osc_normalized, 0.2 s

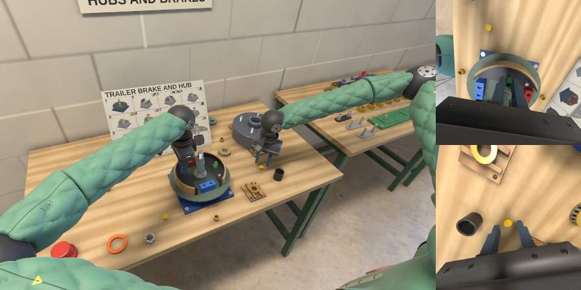R 679 -39 43, 1 0 -100, 71 70 0, 36. L 673 305 129, 0 -1 -100, 100 6 0, 15. Base. Camera 98 456 757, 68 -33 -66, -39 -92 6

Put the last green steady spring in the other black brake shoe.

[0.000, 0.000, 0.000, 0.000, 0.000, 0.000, 0.34, 0.001, -0.002, -0.027, 0.000, 0.000, 0.000, 1.00, 0.000, 0.000, 0.000]
